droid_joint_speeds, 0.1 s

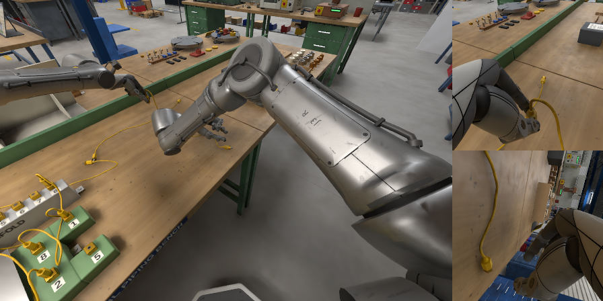R joints 103 8 -121 78 81 -102 84, 665 -81 71, -27 -81 -52, 95 -31 0, 15, tips 15 28 134, 16 73 135, 7 47 80, -11 43 71. L joints 89 55 -94 75 99 -28 52, 850 218 152, 2 -51 -86, -100 -5 1, 0, tips 17 -39 135, 18 -63 137, 7 -49 67, -11 -47 60. Torso joints 687. Base. Head -9 46. Camera 137 -10 537, 68 -11 -72, -15 -99 0

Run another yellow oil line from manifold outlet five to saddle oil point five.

[-0.20, -0.07, -0.09, 0.01, -0.16, 0.08, 0.14, 0.88, 0.001, -0.034, 0.010, -0.002, 0.046, 0.010, 0.000, 0.000, 0.000, 0.000, 0.000, 0.000, 0.00, 0.00, 0.00, 0.00, 0.00, 0.00, 0.00, 1.00, 0.000, 0.000, 0.000, 0.000, 0.000, 0.000, 0.000, 0.000, 0.000, 0.000, 0.000, 0.000, 0.000, 0.000, 0.000, 0.00, 0.00, 0.00]
